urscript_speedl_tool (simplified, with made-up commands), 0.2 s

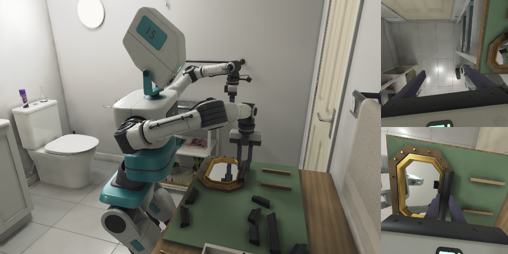R 227 579 1011, 0 100 -1, 95 0 -30, 29. L 225 460 1401, 0 100 0, -17 0 -98, 124. Base. Camera 642, 0 36 93, 100 1 0

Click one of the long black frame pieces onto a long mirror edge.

right: speedl(in_tool([0.000, -0.001, 0.024, 0.00, 0.00, 0.00]), a=5)
right: rq_move(254)
left: speedl(in_tool([0.000, 0.000, 0.000, 0.00, 0.00, 0.00]), a=5)
left: rq_move(8)
set_base([0.000, 0.000, 0.00])
